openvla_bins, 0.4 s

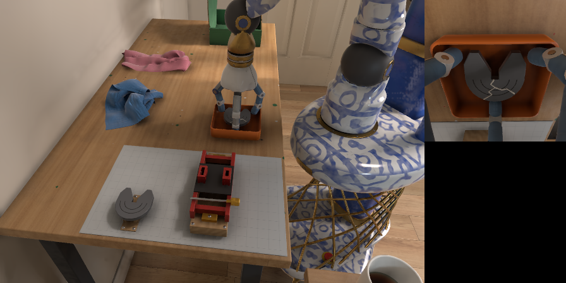R 66 -72 808, 1 75 66, 79 40 -46, 83, tips 0 -49 146, 42 25 146, -43 25 146. Base. Camera 504, 0 -75 -66

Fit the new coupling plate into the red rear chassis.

123 112 104 124 122 134 163 128 124 128 131 129 128 124 130 128 128 128 128
